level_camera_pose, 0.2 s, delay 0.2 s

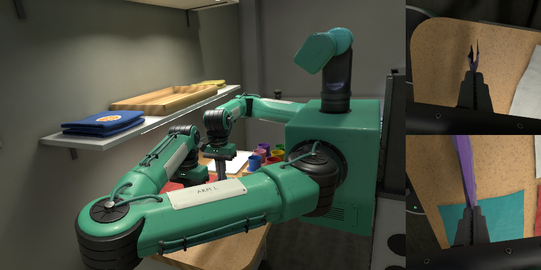R 24 434 885, 0 100 0, -86 0 50, 2. L -75 433 718, 1 100 -1, -87 1 50, 2. Base. Camera 601, -3 30 95, 100 10 0
R506609471500600500414500550002 L481608429501600499413501550002 B500500500

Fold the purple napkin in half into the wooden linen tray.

R506599471500600500414500550000 L481599429501600499413501550000
